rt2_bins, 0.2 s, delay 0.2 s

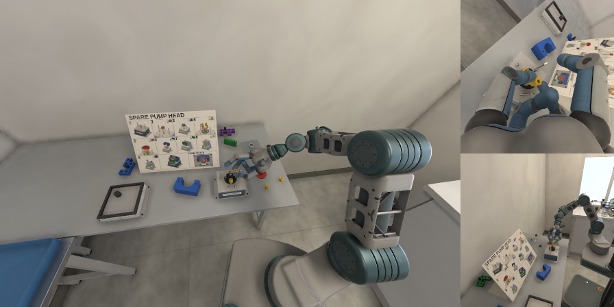R 396 229 997, -24 79 -57, 95 30 2, 11, tips 0 -16 157, 62 0 158, 0 14 158, 24 0 98. Base. Head 12 49. Camera 16 179 1544, 65 13 -75, 20 -98 0

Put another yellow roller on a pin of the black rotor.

0 128 128 126 128 128 128 255 128 128 128 128 128 128 128 128 128 128 128 128 128 128 128 128 128
